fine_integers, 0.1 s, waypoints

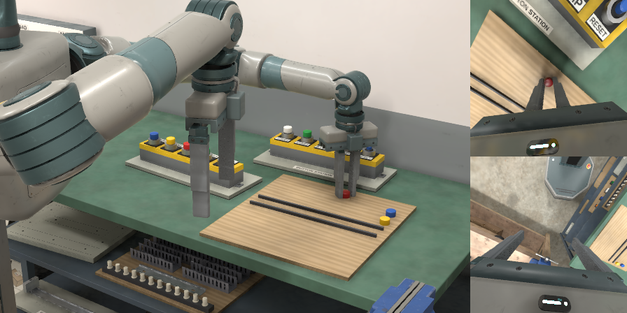R 495 -166 311, 0 0 -100, 0 100 0, 128. L 626 498 24, 0 0 -100, 85 52 0, 22. Base. Camera 807 -1221 820, -24 89 -38, 97 25 0
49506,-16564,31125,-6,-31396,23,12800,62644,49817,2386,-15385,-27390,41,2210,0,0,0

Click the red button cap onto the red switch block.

49547,-16514,31112,-7,-31406,7,12800,62603,49819,2877,-15505,-27319,-36,0,-1,-9,-5
